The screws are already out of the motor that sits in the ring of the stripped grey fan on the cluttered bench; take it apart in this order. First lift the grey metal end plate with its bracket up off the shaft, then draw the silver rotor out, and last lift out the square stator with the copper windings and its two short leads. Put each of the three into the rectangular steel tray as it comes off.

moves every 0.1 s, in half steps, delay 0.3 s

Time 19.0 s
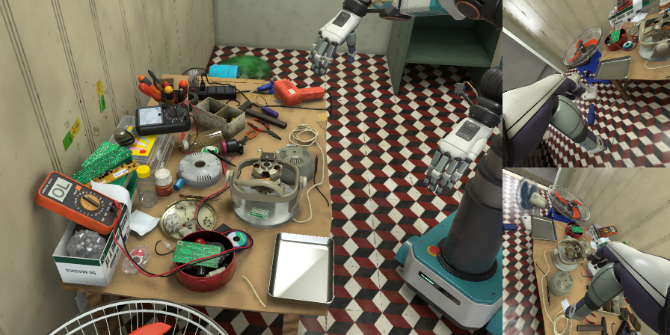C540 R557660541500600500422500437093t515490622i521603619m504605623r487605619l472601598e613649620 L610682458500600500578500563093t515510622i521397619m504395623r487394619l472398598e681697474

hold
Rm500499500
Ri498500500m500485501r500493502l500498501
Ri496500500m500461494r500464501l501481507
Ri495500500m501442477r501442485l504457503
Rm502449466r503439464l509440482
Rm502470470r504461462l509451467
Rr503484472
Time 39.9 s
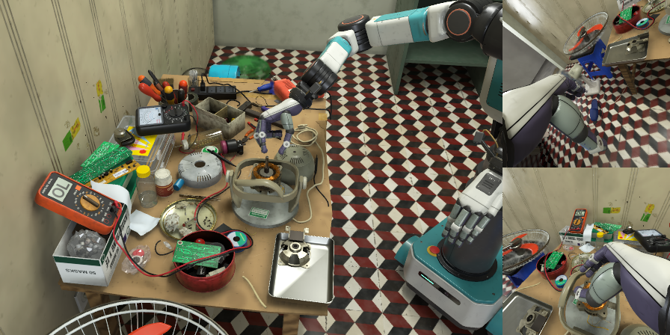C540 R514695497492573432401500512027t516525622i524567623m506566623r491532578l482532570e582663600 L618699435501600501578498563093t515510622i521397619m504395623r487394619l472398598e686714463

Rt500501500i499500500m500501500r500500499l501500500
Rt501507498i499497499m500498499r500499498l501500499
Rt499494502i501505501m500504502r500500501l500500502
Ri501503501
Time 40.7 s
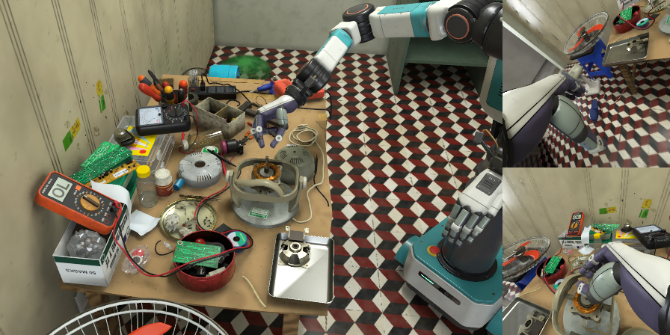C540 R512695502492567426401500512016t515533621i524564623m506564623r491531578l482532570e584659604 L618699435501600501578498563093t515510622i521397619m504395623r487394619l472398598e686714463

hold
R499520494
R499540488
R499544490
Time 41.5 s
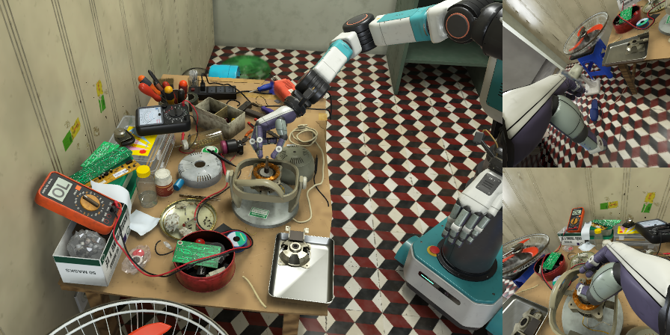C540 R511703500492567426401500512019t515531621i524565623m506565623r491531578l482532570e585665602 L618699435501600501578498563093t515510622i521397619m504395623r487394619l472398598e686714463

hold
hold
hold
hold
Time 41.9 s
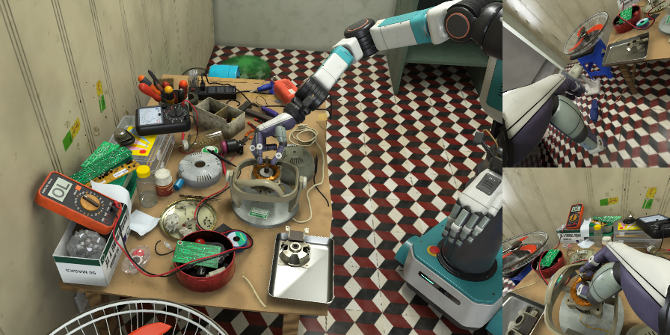C540 R512708500492567426401500512019t515531621i524565623m506565623r491531578l482532570e587669600 L618699435501600501578498563093t515510622i521397619m504395623r487394619l472398598e686714463

hold
R498498502
hold
R500498500
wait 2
Rt500501500i500496499m500499500
Rt500504501i500493499m500496501
Ri500495499m500496500
Rt500504500m500495500
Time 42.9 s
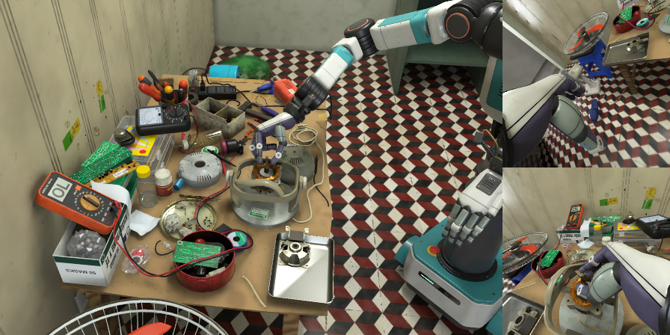C540 R511708501492567426401500512019t515531621i524565623m506565623r491531578l482532570e587669601 L618699435501600501578498563093t515510622i521397619m504395623r487394619l472398598e686714463

Rt500505500i500498500m500494500
Rt500505500i500495499m500495500
Rt500505500m500495500
Rt500500499i500495499m500494500
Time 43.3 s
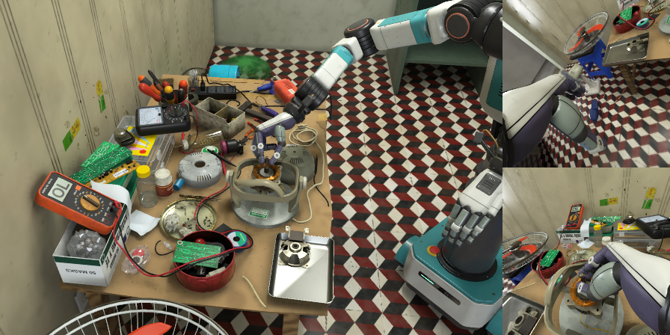C540 R511708501492567426401500512010t515535622i524559622m506560623r491531578l482532570e587669601 L618699435501600501578498563093t515510622i521397619m504395623r487394619l472398598e686714463

Rt500506498i499498500m500497499
Rt501514494i498496499m499495497r500499496l501500497
Rt503522491i498494498m499493495l502499496
Rt503521491i498493498m499491495r500499496
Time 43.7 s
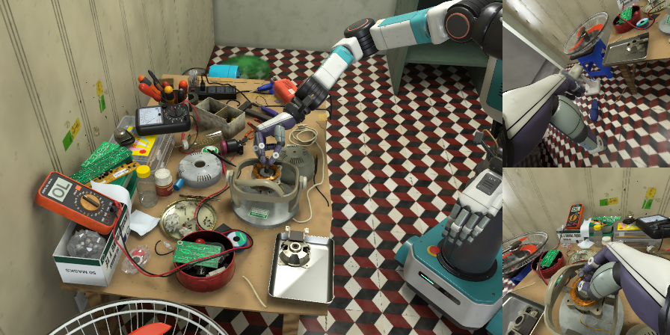C540 R511708501492567426401500512004t515536623i524554621m507555624r491531578l482532570e587669601 L618699435501600501578498563093t515510622i521397619m504395623r487394619l472398598e686714463

Ri499492497r500499496l502500496
Rr500499496l502500496
Rr500499496l501499496
Rr500499496l501499496
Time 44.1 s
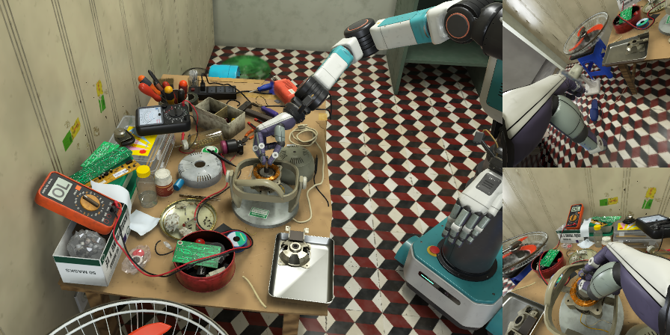C540 R511708501492567426401500512001t515539622i523555621m506555623r492530575l483531566e587669601 L618699435501600501578498563093t515510622i521397619m504395623r487394619l472398598e686714463

hold
R500496500r500499496l500500497
R500484500t502520491r500499496
R500468500
R502452500r500500496l500501499
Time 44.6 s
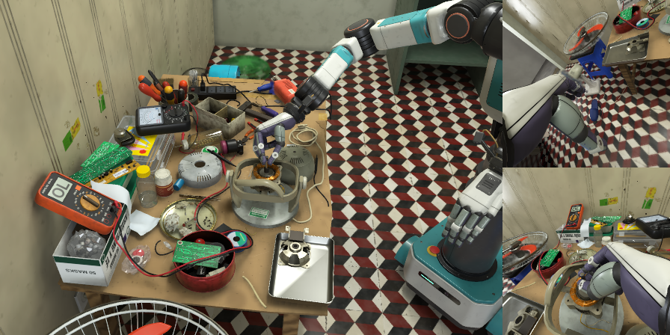C540 R511708501492567426401500512001t515539622i524554621m506555623r492529570l484530560e587669601 L618699435501600501578498563093t515510622i521397619m504395623r487394619l472398598e686714463

R502440500e485458513
R500430500e483450514
R500424500e483446512
R502422500t502519491m499491495r500501497l501500500e485446512
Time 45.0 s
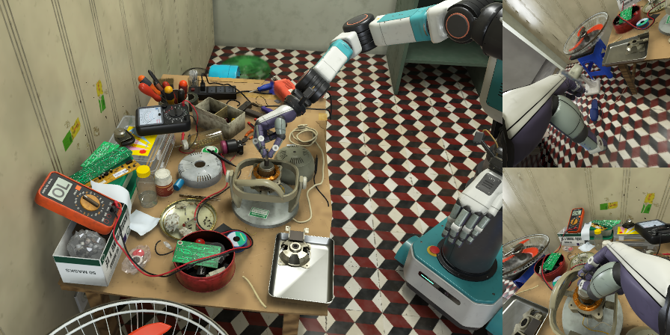C540 R511700501492567426401500512001t515539622i524554621m506555623r492528566l483530558e585665602 L618699435501600501578498563093t515510622i521397619m504395623r487394619l472398598e686714463

R504424496e485450508
R516432478500498500500e483472496
R530446459502498500500e482506480
R544472439504498500500e478544456
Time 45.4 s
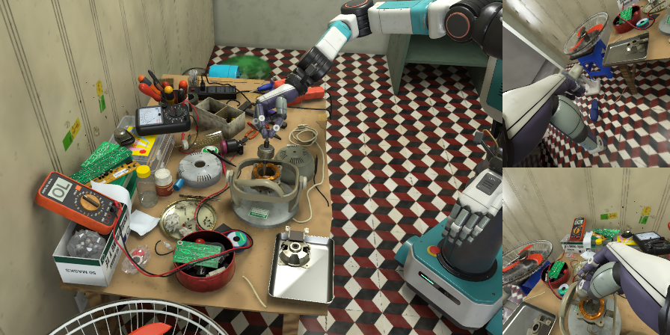C540 R512684500492567426401500512000t515539622i524554621m506555622r492529565l483531557e582654604 L618699435501600501578498563093t515510622i521397619m504395623r487394619l472398598e686713463

R553494427506496501500
R557504420506494501500
R557504420506496499500i497491497m500493497
R559504420506496499500
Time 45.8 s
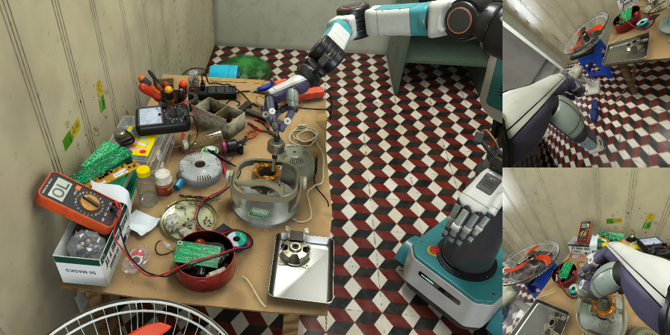C540 R519675490493569428401500510000t515540621i524554621m505554621r492529564l483531556e578655600 L618699435501600501578498563093t515510622i521397619m504395623r487394619l472398598e686713463

R557506420506496499500
R557510422506496499500e483542411
R555518424506496499500e490536415
R546536435506496499500e504536433
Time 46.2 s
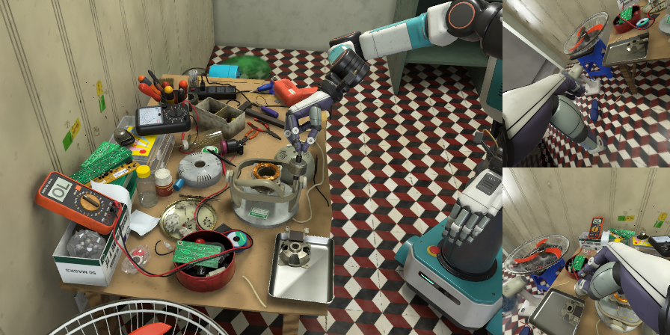C540 R532677472495573431400500507000t514540621i523554621m505554622r492529564l483531556e573670582 L618699435501600501578498563093t515510622i521397619m504395623r487394619l472398598e686714463

R536556452e516536456
R521572472e523534486
R511576487
R504560498
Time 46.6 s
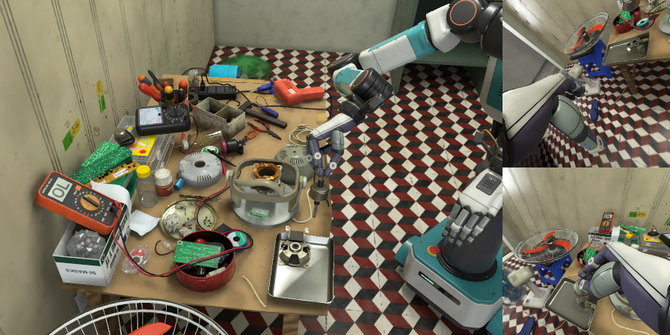C540 R543683457497576435400500504000t514540621i523554621m506554622r492529564l483531556e571679564 L618699435501600501578498563093t515510622i521397619m504395623r487394619l472398598e686713463

R502542502
R500520502
hold
hold
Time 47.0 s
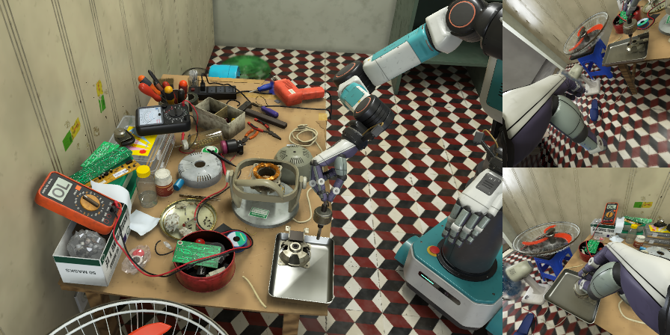C540 R545698454497576435400500504000t514540621i523554621m506554622r492529564l483531556e576686563 L618699435501600501578498563093t515510622i521397619m504395623r487394619l472398598e686714463

R500498500502500500500
hold
hold
R500522502500498500500
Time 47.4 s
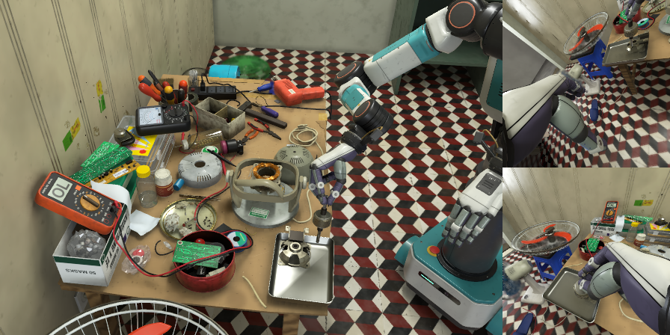C540 R545700454497576435400500504000t514540621i523554621m506554622r492529564l483531556e577687564 L618699435501600501578498563093t515510622i521397619m504395623r487394619l472398598e686714463

R500546504
R501550506498498500500e514508517
R500542502500498500500
R500534496506498501500
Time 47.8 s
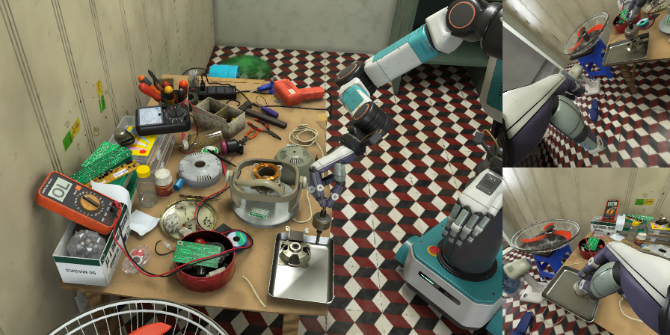C540 R545703454498576436400500503000t514540621i523554621m506554622r492529564l483531556e578687564 L618699435501600501578498563093t515510622i521397619m504395623r487394619l472398598e686714463

R501524486512500501500
R499514472522500500500
R498508462532500499500
R500512458536500499500t503518492i498490497m500494498
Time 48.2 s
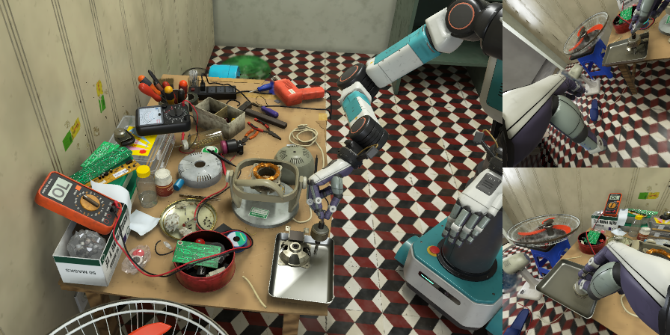C540 R544713454498578438400500502000t514540621i523554621m506554622r492529564l483531556e580689566 L618699435501600501578498563093t515510622i521397619m504395623r487394619l472398598e686714463

R500518460538500498500
R502524462538500498500
R502530462538500498500
R501534466538500498500
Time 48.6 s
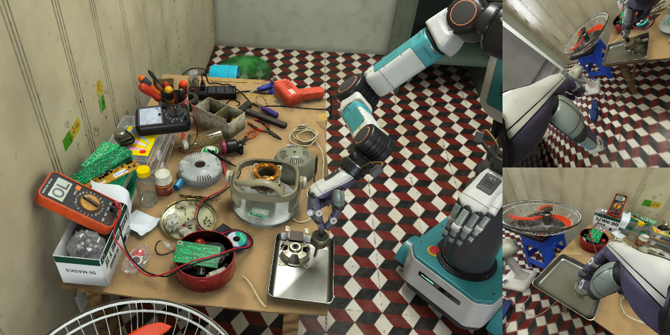C540 R544714446499590456400499502000t515540621i524554621m506554622r492529564l483531556e577689550 L618699435501600501578498563093t515510622i521397619m504395623r487394619l472398598e686714463

R499536468538502498500e500478418
R499540470538502498500t500518492
R499536470536500499500
R501532472536500499500
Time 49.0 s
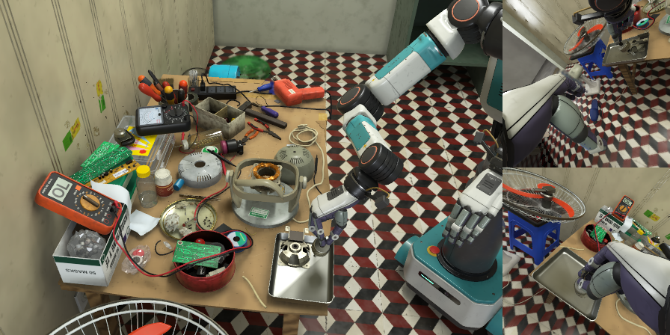C540 R544718438499598483400499502000t517540622i524554621m506553622r492529564l483531556e575686530 L618699435501600501578498563093t515510622i521397619m504395623r487394619l472398598e686714463

R499530474534500499500
R500532476532500499500
R500532480530500499500t499519491m500496498
R500530484526500499500
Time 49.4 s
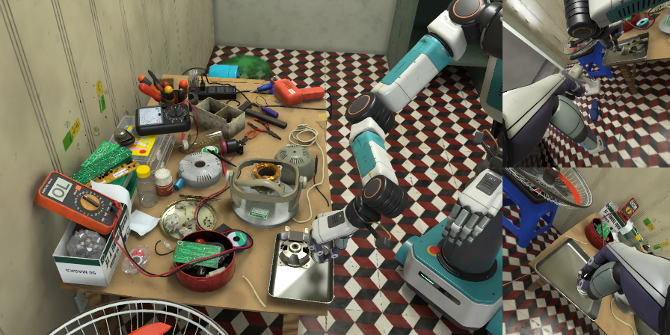C540 R544726433500599512400500502000t516539622i524554621m506553622r492529564l483531556e577681512 L618699435501600501578498563093t515510622i521397619m504395623r487394619l472398598e687713463

R501526488522500500500e530472439
R499514494512500501500e516480462
hold
hold
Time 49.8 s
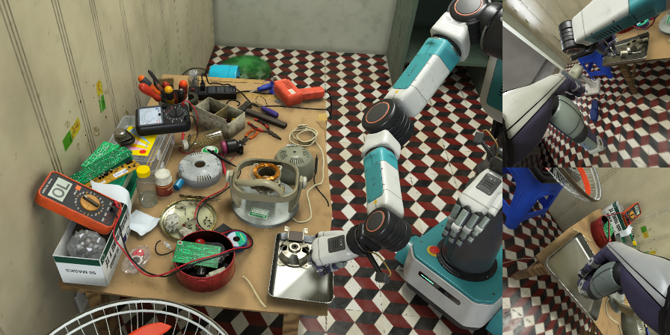C540 R544733429501594534400501502000t516539622i524554621m506553621r492529564l483531556e584675495 L618699435501600501578498563093t515510622i521397619m504395623r487394619l472398598e686713463

hold
R502498500500500500500t499515494i498493498m500497500r500500499
R500494500t500505498i499498499m500499500
R500490500t500499500i500501500m500501500r499500500l499500500
R500484500r499500500l499500500
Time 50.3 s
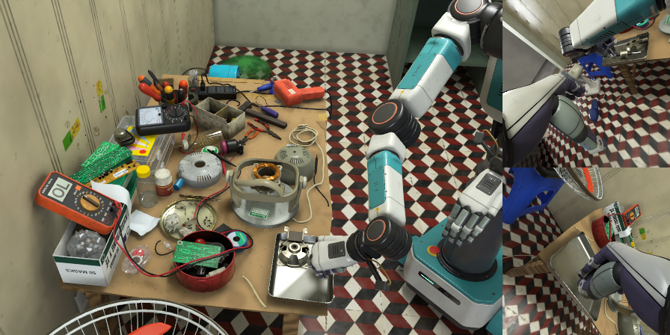C540 R544734429501593537400500502000t515539622i524554621m506553621r492529564l483531556e587672490 L618699435501600501578498563093t515510622i521397619m504395623r487394619l472398598e686713463

R500466502498500500500m500502500r500500499l501500500
R499446506496502500500t500500499i500501500r501500500l501500500
R492428519490504501500t500497500i500503501m500503500
R487418529486508501500t500493499i500508501m500507500r500500503l500500502
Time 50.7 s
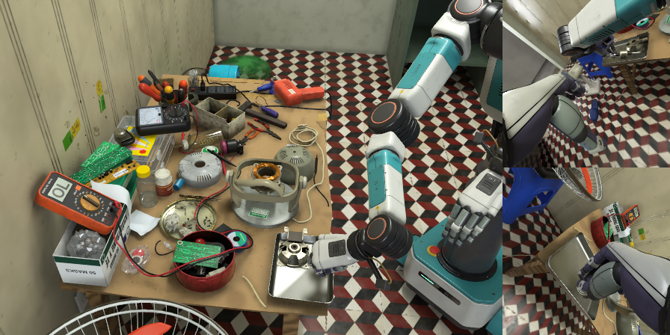C540 R544732429501593538400500502003t515537622i524556621m506554622r492529564l482531556e586672491 L618699435501600501578498563093t515510622i521397619m504395623r487394619l472398598e686713463

R480414544482510500500t500491500i500511501m500511501r499500503l500500508e448492561
R477416552480510500500t500490500i500511501m500513501r499501509l500500506e448492569
R470426565480510502500t500490500i500511500m501513501l500501509e455496577
R467440574484508502500t500489500i500511499m501513500r499501504l500501505e460500582
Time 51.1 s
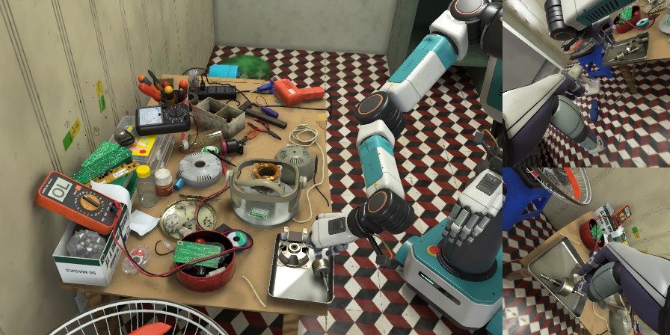C540 R543719431501595532400499504007t515535622i524558622m506556622r493529564l483531556e578671499 L618699435501600501578498563093t515510622i521397619m504395623r487394619l472398598e686713463

R464458584488504499500t500488500i500511499m500512500r499501503
R458474588492500499500t500488500i500511500m500512500r500501503l500501502
R457486591492500501500t500488500i500511500m500511500r500501503l500501502
R459496592492500501500t500489500i500511500m500511500l500501502
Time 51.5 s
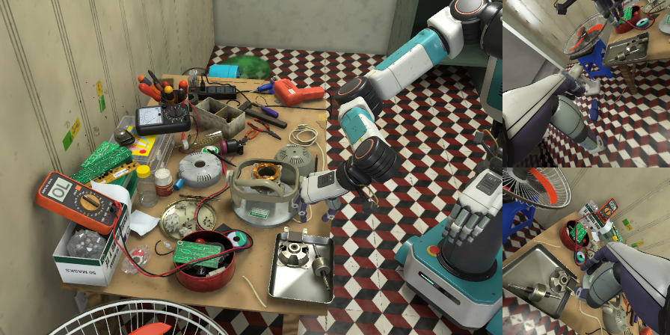C540 R536701446501599516401499512037t515522622i524573623m506574623r492530574l482531566e568670516 L618699435501600501578498563093t515510622i521397619m504395623r487394619l472398598e686714463

R459500592494500501500t500489500i500511499m500511500r500500502l500501504e490496599
R457500593494500501500t500489500i500511498m500511500r500500501l500500503e494490599
R457502593492500501500t500488500i500510497m500511500e500488600
R459502592492500501500i500507498
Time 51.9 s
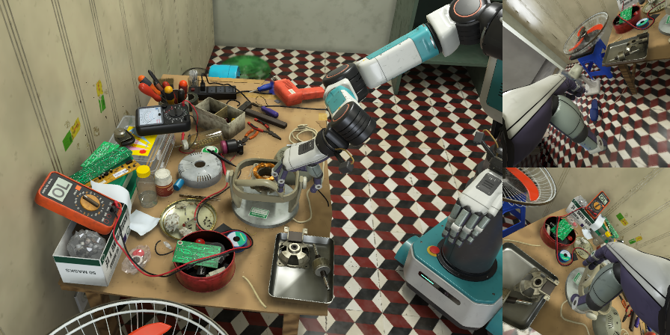C540 R527697465501600509401500512065t515507622i524587623m506588623r492531577l482532568e563672537 L618699435501600501578498563093t515510622i521397619m504395623r487394619l472398598e686714463

R460500586494500501500
R463500578494500501500
R472500561
R482500542498500502500
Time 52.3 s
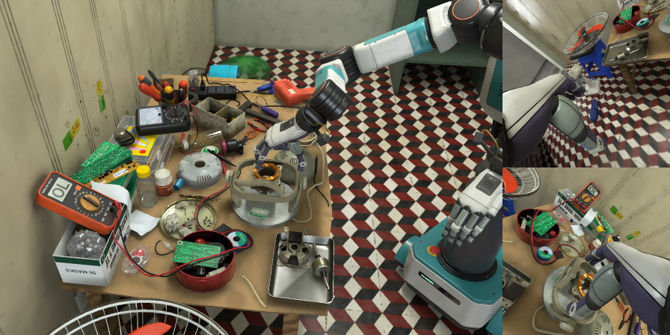C540 R517698486501600503401500512092t515494622i524600620m506602623r492531578l482532570e563669559 L618699435501600501578498563093t515510622i521397619m504395623r487394619l472398598e686714463

R492500519
hold
R500498500500500500500
hold
